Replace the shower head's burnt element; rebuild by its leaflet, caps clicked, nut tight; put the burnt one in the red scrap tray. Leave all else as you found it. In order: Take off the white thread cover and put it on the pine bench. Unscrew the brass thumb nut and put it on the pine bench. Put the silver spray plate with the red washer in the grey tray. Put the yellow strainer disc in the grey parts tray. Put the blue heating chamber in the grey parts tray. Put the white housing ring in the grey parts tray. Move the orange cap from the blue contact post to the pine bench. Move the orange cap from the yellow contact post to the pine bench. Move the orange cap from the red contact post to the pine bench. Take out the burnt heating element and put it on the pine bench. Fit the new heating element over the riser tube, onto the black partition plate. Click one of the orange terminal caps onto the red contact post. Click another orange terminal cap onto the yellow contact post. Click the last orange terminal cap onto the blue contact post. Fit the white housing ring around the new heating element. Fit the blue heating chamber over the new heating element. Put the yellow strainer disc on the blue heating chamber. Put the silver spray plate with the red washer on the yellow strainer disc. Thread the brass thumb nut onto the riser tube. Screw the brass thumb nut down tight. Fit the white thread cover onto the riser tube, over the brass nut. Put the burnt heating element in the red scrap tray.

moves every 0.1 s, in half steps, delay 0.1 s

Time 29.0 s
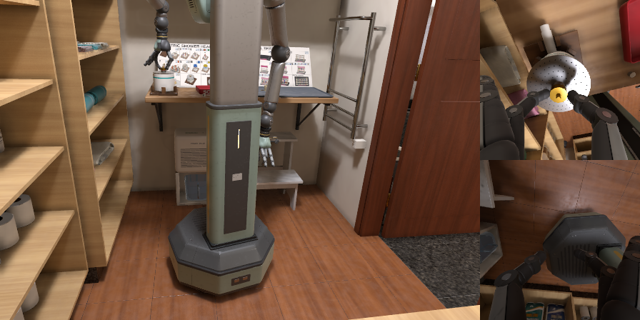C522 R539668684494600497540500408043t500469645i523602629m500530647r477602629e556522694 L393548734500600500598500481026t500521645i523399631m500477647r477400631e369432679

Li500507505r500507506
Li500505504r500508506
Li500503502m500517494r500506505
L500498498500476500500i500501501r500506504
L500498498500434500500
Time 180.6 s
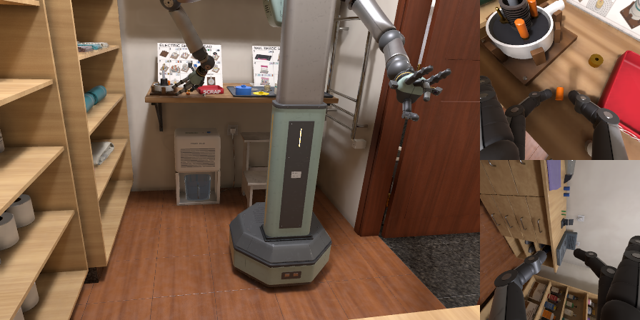C522 R628541471488530405510406469043t500469645i523602629m500530647r477602629e660502610 L430579726449571549569500572025t500522645i523398629m500479646r477399631e422466660

L502518502
hold
Lr500499499
Lr500499498
hold
Lr500498498
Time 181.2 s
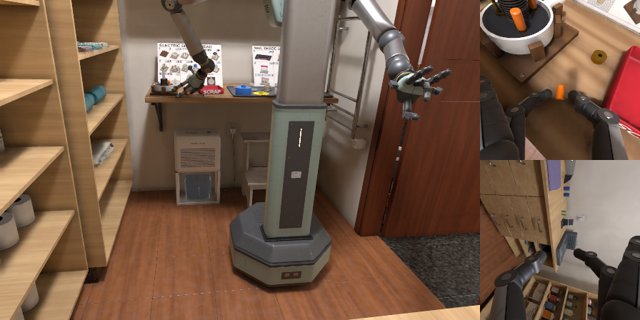C522 R629541471488530405510406469043t500469645i523602629m500530647r477602629e660502610 L430582726449570549569500572025t500522645i523398629m500479646r477399630e424468662

hold
L502502502t500497500m500502500r500498498
Lt500495500m500504500
Lm500504500r500499499
Lt500495500m500504500
Lt500495500m500504500
Lt500495500m500504500
Lt500494500m500504500
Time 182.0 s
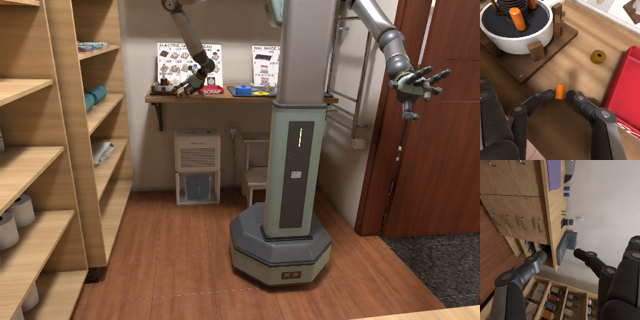C522 R629541471488530405510406469043t500469645i523602629m500530647r477602629e660503610 L431582727449570549569500572017t500519645i523398629m500484646r477398630e424468663

Lt500494499m500505500
Lt500494499
Lt500498499m500501500
Lt500496498i500501501m500505497r500501500
Lt500494497i500505504m500508496r500504503
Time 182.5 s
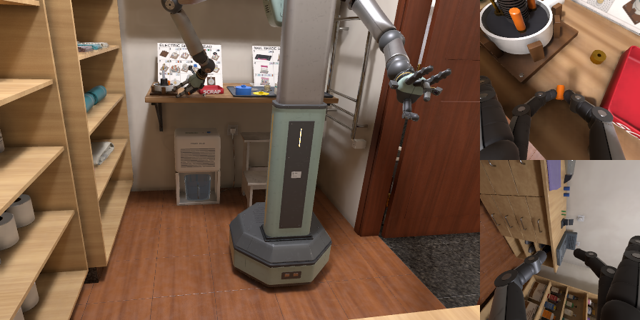C522 R629541471488530405510406469043t500469645i523602629m500530647r477602629e660503610 L431582727449570550569500572009t500515645i523398629m500488647r477398630e424468663

Lt500494498i500507506r500506505
Li500507506r500507506
Li500506505m500507498r500507506
hold
Li500504502r500507505
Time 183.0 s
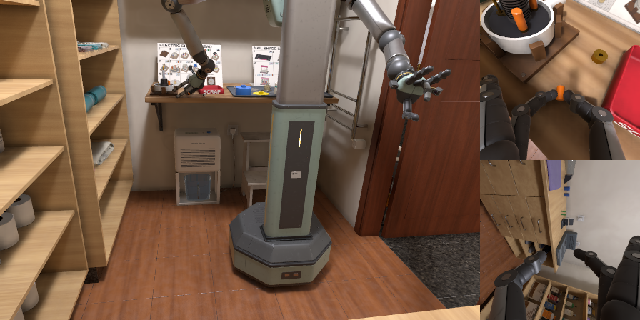C522 R629542471488530405510406469043t500469645i523602629m500530647r477602629e660503610 L430582726448570549569501572008t500514645i523405636m500489646r477401633e424468662

hold
hold
Li500506503r500506505
hold
Li500506504
